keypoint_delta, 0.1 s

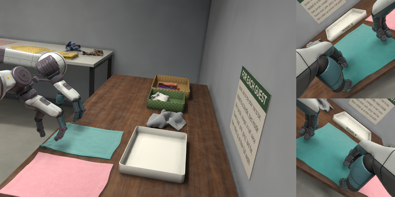R -350 548 1021, 0 100 0, 100 0 -8, 43, tips 21 26 153, 29 90 155, 6 89 155. L -323 547 1202, 0 100 0, -98 0 22, 42, tips 21 -27 154, 29 -89 155, 6 -89 155. Base. Camera 1402, 3 33 94, 100 -9 0

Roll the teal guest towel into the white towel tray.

R501504500496500501505500500t500498500i500503500m500503500 L501503500496500501505500499t500502500i500498500m500498500 B500500500
